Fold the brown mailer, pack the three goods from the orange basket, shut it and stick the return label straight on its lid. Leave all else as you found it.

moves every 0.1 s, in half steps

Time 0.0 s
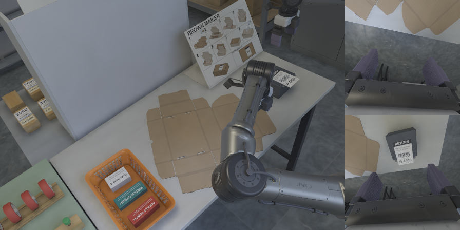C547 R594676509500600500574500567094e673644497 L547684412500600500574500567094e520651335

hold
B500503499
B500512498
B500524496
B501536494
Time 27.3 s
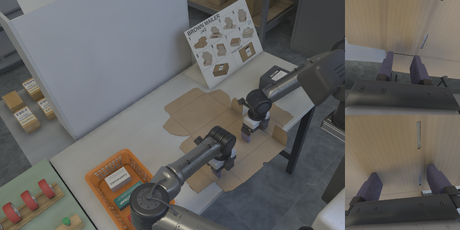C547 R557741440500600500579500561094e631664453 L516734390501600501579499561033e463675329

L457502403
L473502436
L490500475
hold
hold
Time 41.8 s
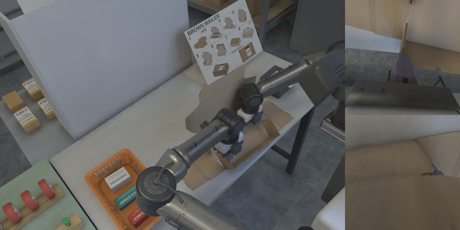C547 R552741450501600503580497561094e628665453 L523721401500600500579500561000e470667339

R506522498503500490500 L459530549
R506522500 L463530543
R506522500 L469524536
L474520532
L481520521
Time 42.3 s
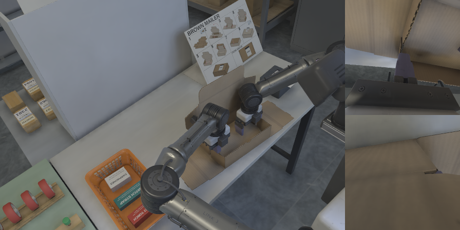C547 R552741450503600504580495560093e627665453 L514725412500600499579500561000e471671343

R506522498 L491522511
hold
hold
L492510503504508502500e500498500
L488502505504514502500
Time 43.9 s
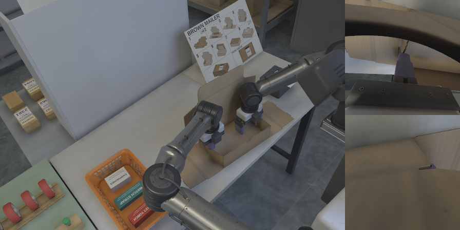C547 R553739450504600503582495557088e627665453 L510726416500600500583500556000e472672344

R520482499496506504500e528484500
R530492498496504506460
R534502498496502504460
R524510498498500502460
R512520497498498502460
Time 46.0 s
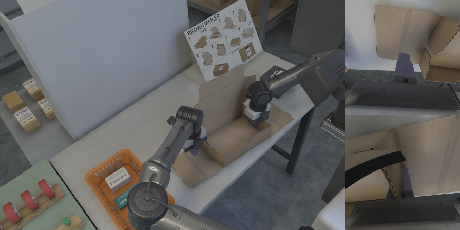C547 R559741450497600499583503555003e637665454 L491720404500600500583500556000e463670327

L424532449e473522436
R500514496496500502500 L430542453e478526441
L443562462e483532455
L460578471e488536471
L477574484e493534484
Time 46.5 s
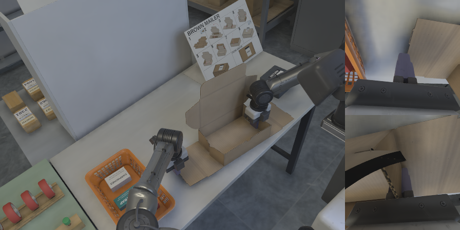C547 R559741450495600498583505555003e638666454 L475734394500600500583500556000e458677314

L489558491e498524496
L496532496
L498510496
hold
hold
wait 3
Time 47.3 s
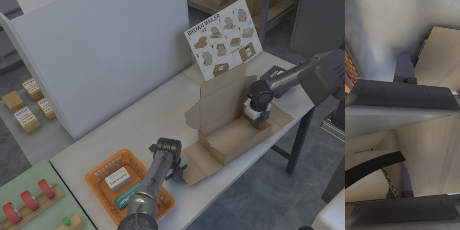C547 R559741450495600498583505555003e638666454 L473741393500600500583500556000e458681314

L498500500
hold
hold
hold
L498460496506500494500
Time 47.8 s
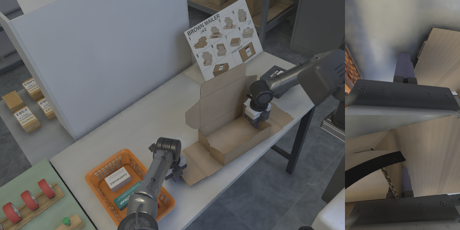C547 R559741450495600498583505555003e638666454 L473741393500600500583500556000e458681314

L502424498509502487500
L527440516
L561480540
L582502552e519494567
L584502552e523488569
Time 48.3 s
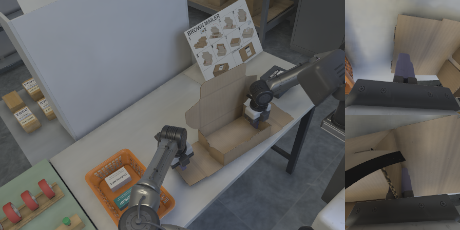C547 R559741450495600498583505555003e638666454 L481731398505600504583493555000e460677319

L580502550
L578502551
L576502549
L573502545
L565504541e534498560
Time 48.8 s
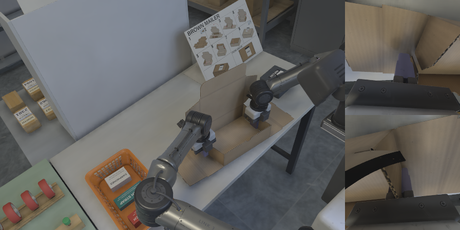C547 R559741450495600498583505555003e638666454 L503731412505600504583494555000e468677338

L548504531e527496544
L494500494e498498496
L439498456e466502442
L407496434e454498415
L403498433e458500413
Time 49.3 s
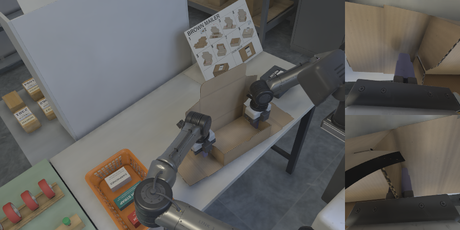C547 R560741450495600498583505555003e638666454 L500731410505600504583493555000e465676333

L405500437e464502414
L407500436e470504418
L405498435e474506418
L414504440e481506429
L447530464
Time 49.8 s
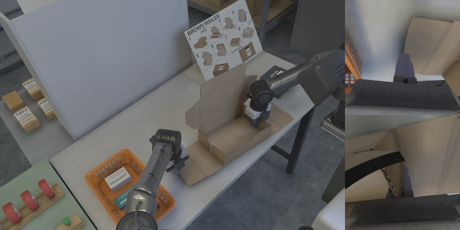C547 R560741450495600498583505555002e638666454 L475731394506600504583493555000e458677312

L485554487
L504554500
L504536502
L502518500
hold
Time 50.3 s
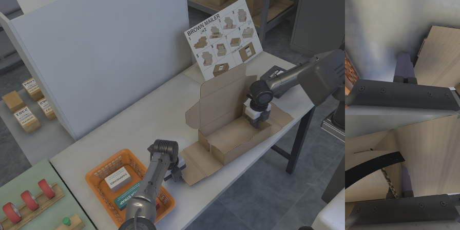C547 R560741450495600498583505555002e638666454 L473741393505600504583493555000e457682311

hold
hold
L510500505
L519500513
L517500509
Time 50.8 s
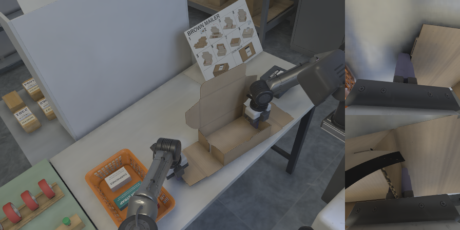C547 R560741450495600498583505555002e638666454 L476741395505600504583494555000e458682313

L506496502500500498500
L508478503504500494500
L517458509507500489500
R500516496500500498500 L525440514511500485500e500480494
R500516496500500496500 L536430522511500483500e502474502
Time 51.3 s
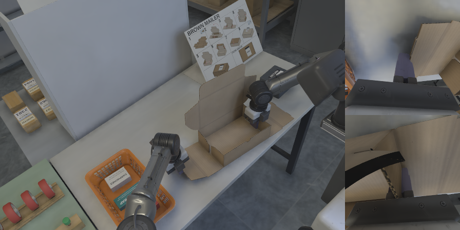C547 R559741450497600499583503555003e637666454 L479731397513599509582484555000e457680313

R500516496500500496500 L544432527509500485500
R500514496500500496500 L550438530507500489513
L555444534506500494500
R500514496498500498500 L553454534502500498524
L540470525
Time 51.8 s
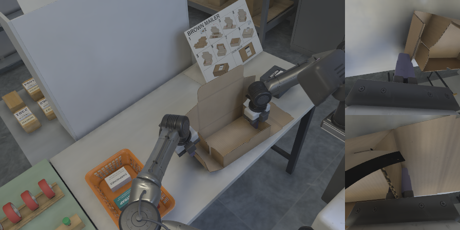C547 R559741450499600501583500555003e636665454 L492717405520597513581476554000e460674320

L525484516500500498536
L517492509
L517494509500500500535
L519496511
L521498511500500500529e507490516
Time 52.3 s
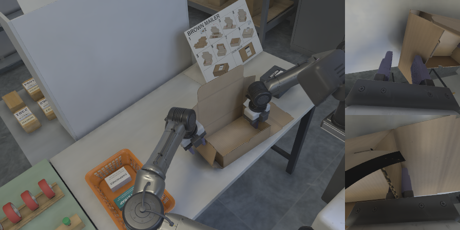C547 R559741450499600501584500555002e636665454 L497714409520597513581476554045e462673324

L521500511
L521502513500500500523
L519506511
L517510509500500500516
L517512509
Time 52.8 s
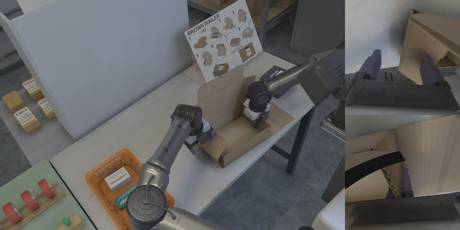C547 R559741450499600501584500555002e636665454 L502715412521597513581475554084e464672329

L515514507
L508510503
hold
hold
hold
L515520507500500502488
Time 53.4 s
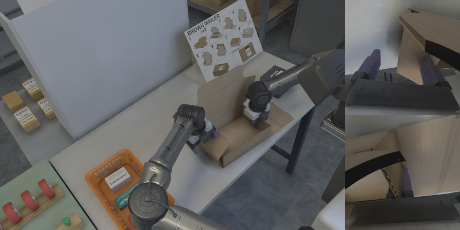C547 R559741450499600501584500555002e636665454 L504717413521597513581475554084e464673331

L531536518500500502476
L540534523
L536520524498500500468
L529514518496500502500
L523516514495502508471e520494533
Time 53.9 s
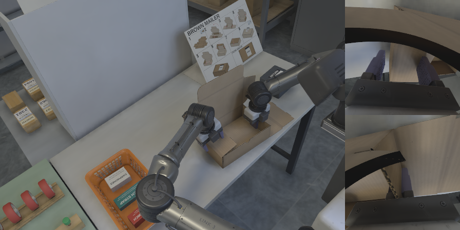C547 R559741450499600501584500555002e636665454 L513723419520597513581477554063e468675339

L512528505493502515500e520490531
L500540498489500517485
L498554494487500519500
R502516498 L500560496487500519500
L500552494489500515500
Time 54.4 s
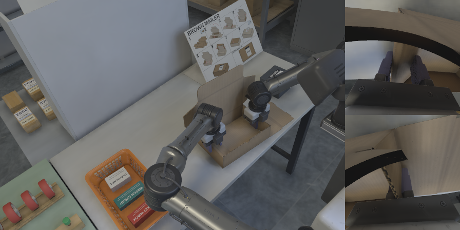C547 R559741450499600500583500555003e636665454 L513730419506600504583493555039e473674346

L496540494495500508469
L491524491
L491512489
L491502489
L485498485500500500490
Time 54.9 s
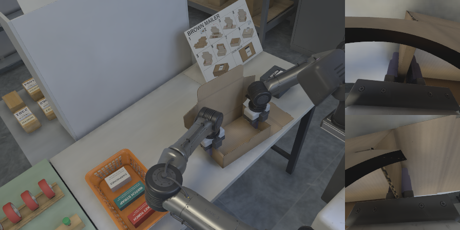C547 R559741450500600501583500555003e636665454 L510735418500600501583499555015e473676346

L485496485498500502493
L487494489498500502495
L489492491500500500495
L489494493500500500489
hold
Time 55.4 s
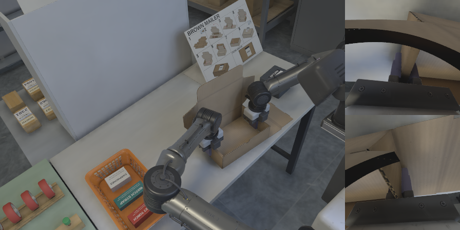C547 R559741450499600500583501556003e635665454 L509735416500600500583500555009e472675344

hold
hold
L491496493
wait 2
L496510496500500498509
L498522498e500510502
L500528498e502506504
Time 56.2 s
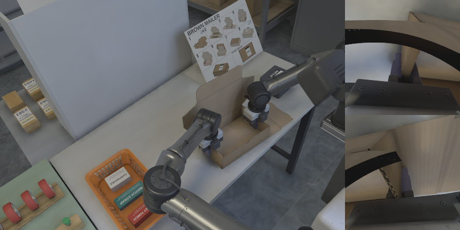C547 R559741450500600501583500555003e635665454 L508736416500600500583500556010e472675345

L500532498e500512502
L502528496
L502522496
L502522496
L502524496
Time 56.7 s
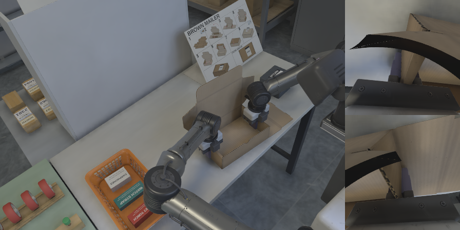C547 R559741450499600500583500555003e635665454 L508739417500600500583500555010e472677345

hold
hold
hold
R502508498498500498517 L502516496500500500490
R498502496 L500510496
R496500496 L498504494
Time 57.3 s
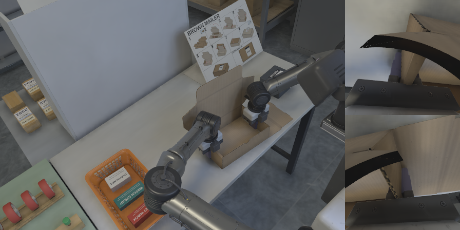C547 R558741450500600501583500555003e635665454 L508739417500600500583500555010e472677345

R498498496 L498500494
hold
R500490498500500500500 L498498498
R500456500
R500420502500500500480e513460491
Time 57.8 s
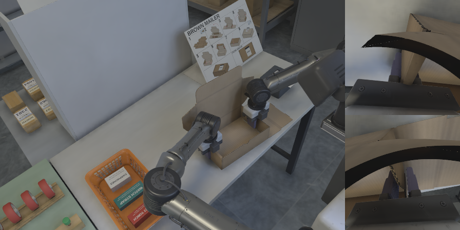C547 R558734449500600500583500555020e635663453 L508739416500600500583500555009e472677344

R502404506e519454489
R509410515498500500500e523458488 L498500500
R527446540496496504500 L483500493500498500500
R545486567496492506500 L469500488500496500500
R556510580494492506500 L463502485500494500500
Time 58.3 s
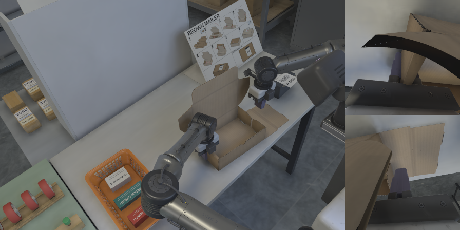C547 R565720460497600498581504558000e645657452 L504739414500600500582500557009e470677342

R556516578494492506500 L463502485500494500500
R549526563e542524503 L461500485500494500500
R541536543e530520502 L463500487500494500500
R536540531e524522502 L475502492502496498500
R534540528e524518500 L490504497504498496500
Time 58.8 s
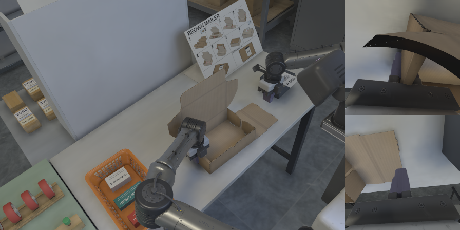C547 R577728473494600495579507560000e656664453 L495739411501600501580499561009e467678336

R523526518 L500506500504500494500
L502508500504500494500
R500502500 L502508500504500496500
hold
hold
hold
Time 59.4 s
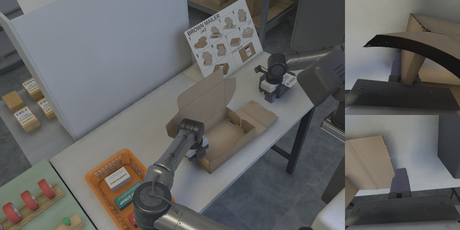C547 R579730475494600496579507560000e657666453 L495739411504600503579495561009e466679334

R498530496
R493558492
R493562490
R493540492
R489520489
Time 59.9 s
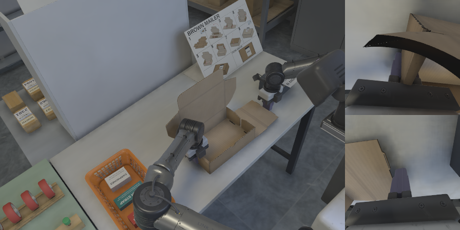C547 R577741473495600496579507560000e655671454 L495739411504600503579495561009e466679334

R483506485
R485500489
R492496495
R489478491496500506500
R483456485491500513500e512482495
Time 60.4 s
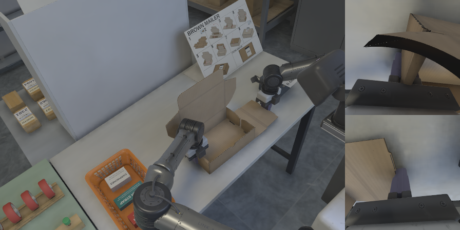C547 R575740471494600495579508560000e654671454 L495739411503600503579496561009e465678334

R474438478489500515500 L506510502500500500500
R466432472489500515500 L506510502498500502500
R460432469489500513500 L506512502498500502500
R455436465491500511513 L506512500498502502500
R451444461
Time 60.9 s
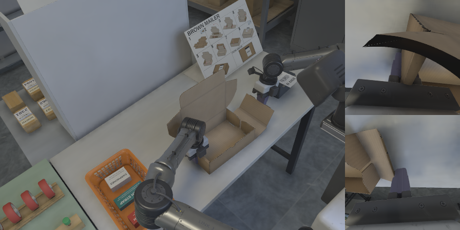C547 R566723465482597486577523559000e653665453 L495739411500600500579500561009e466678336

R451454461498500504524e464472497 L504512500
R462470469
R477482482500500500534
R485490487
R485492487500500500528
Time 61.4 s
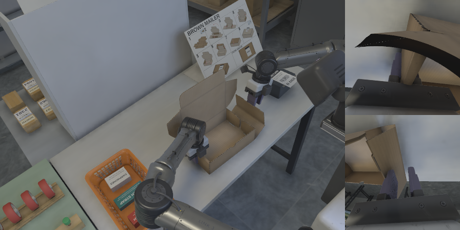C547 R557715458481597486577524559030e646661453 L495739411500600500579500561009e466678336

R483494487
R483498485500500500521
R481500485
R481504485500500500516
R483506485
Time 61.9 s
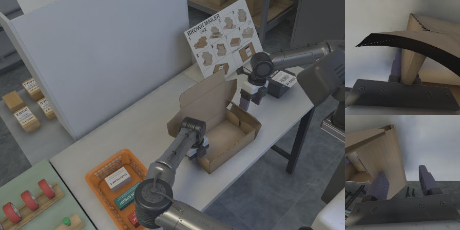C547 R552715454481597485577524559068e642660453 L495739411500600500579500561009e466678336

R485510487500502500516
R485512487
R487512489500500500500
R493508492
hold
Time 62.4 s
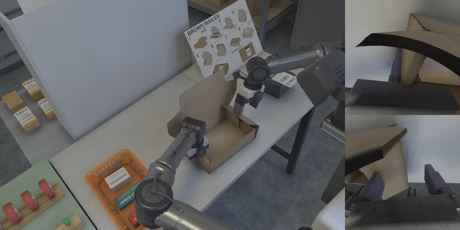C547 R548717451480597485577525558084e638661453 L495739411500600500579500561009e466678336

hold
R487520489500500500488e482500499
R472536478500500500476
R464534471
R466522472502500498468
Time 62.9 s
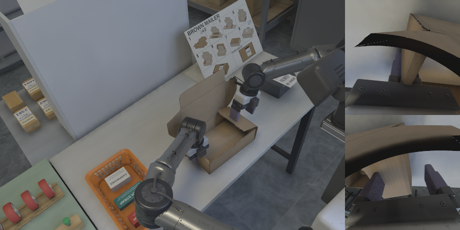C547 R543722447480597485577525558084e633662453 L495739411500600500579500561009e467678336

R472514478504500496500
R481516483505500492466
R491528491509498487500
R502540500513498483481
R504546500513500483500e463496491
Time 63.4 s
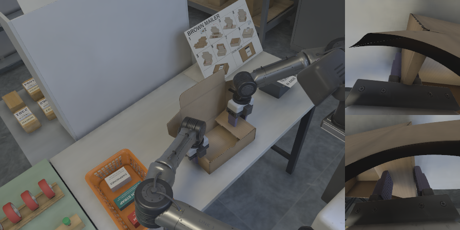C547 R539727445489599492579513560042e624661451 L495739411500600500579501561009e466678336

R504552498513500483500
R504548498511500487500 L506512500
R504544498507500491469
R510526501
R510514501
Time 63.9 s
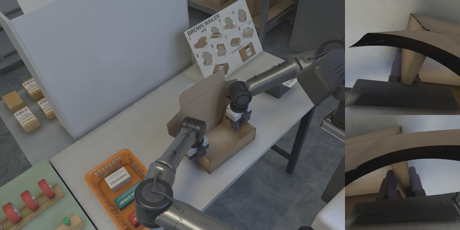C547 R541735446500600501580500560025e618662450 L495739411500600500580501561009e466678336

R512506503
R519502509500500498490
R521500511502500496490 L506512500500500500500
R521498509502500496491
R515498507502500496493
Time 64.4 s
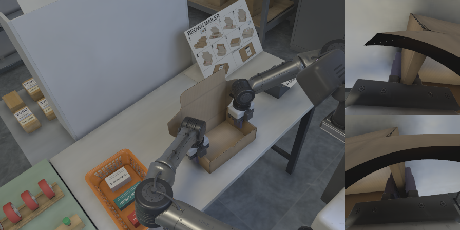C547 R543734448498600499580502560015e622662451 L496739412500600500580500560009e467678337

R510498505502500496485
L498512494
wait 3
R506500504500500500500
hold
hold
R502512500500500500509
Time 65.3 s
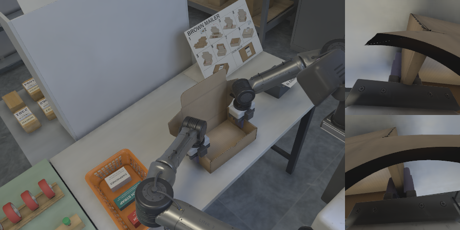C547 R544734448500600500580500560009e621662451 L496739412500600500580500560009e467678337

R500524498
R498534496
R498542496e490514501
R498546496
R500528496
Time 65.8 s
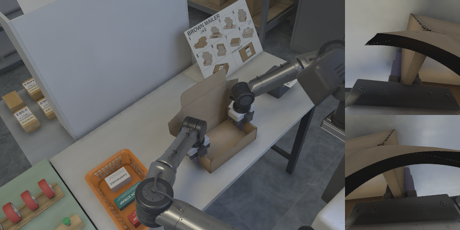C547 R544738448500600500580500560010e620663451 L496739412500600500580500560009e467678337

R500522496
R500524494
hold
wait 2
R500512494498500500523 L500508498500500500523
R502502494 L502504500
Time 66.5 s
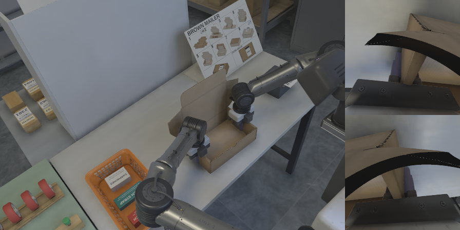C547 R544739448500600500580500560009e620663451 L496739412500600500580500560009e467678336

R502500494 L502502500
R500498496 L502500500
R500496496 L502500500
R500490498 L502492500e502488502
R500452500 L502454500e502468496
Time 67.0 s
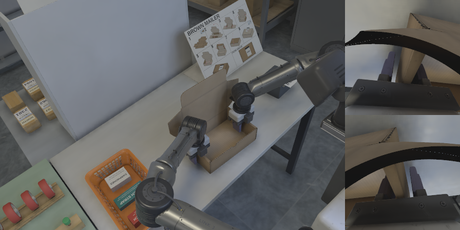C547 R544738447500600500580500560032e620663451 L496738412500600500580500560032e467677337

R502412502500500500529 L500414500500500500528e504450494
R514394503 L492402495500496500500
R532404506 L485416485500490500500
R565432511500500500500e574464499 L480450473500478500500
R593458513e594476501 L476480468498468500500
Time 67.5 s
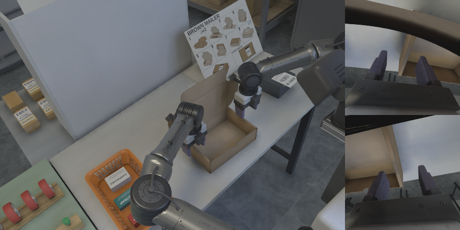C547 R551715449500600500580500560061e631652449 L493718409500600501575500567060e466666332

R607472516e608488500 L469496464498462500500
R601476517e602496497 L465498460500460500500
R563486510 L463500459500460500500
L461500459500462500500
R500500500 L461500459500462500500
